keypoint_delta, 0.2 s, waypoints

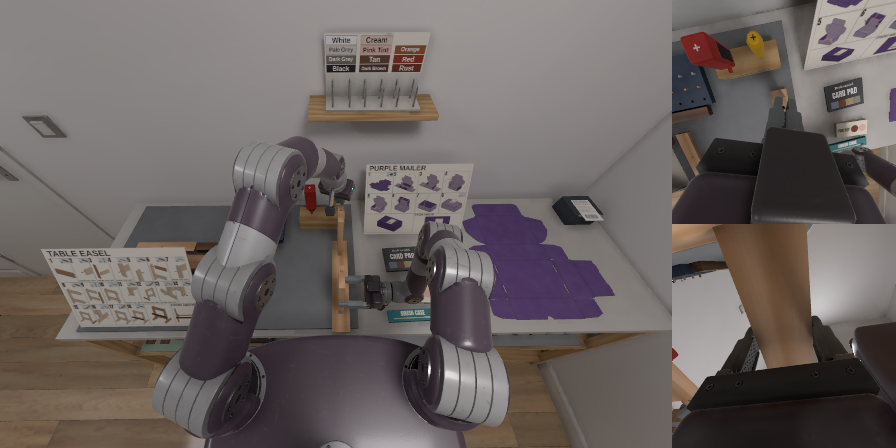R 19 788 321, -100 1 0, 0 0 -100, 70. L 15 629 574, 14 93 35, 94 -1 -35, 6. Base. Head -1 53. Camera 926, 0 80 60, 100 0 0

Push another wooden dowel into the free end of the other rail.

R500500500501500490501501510 L500500500494500502506500498 B500500500
